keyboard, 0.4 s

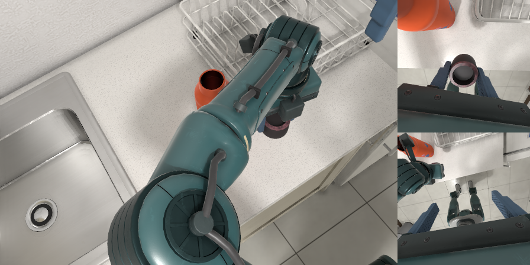R 221 321 303, 0 100 0, 85 0 53, 110. L 85 579 294, 0 100 -1, 94 0 35, 51. Camera 1661, -9 90 43, 100 10 0

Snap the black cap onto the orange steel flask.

L> a14 r92 w7 q1 x2
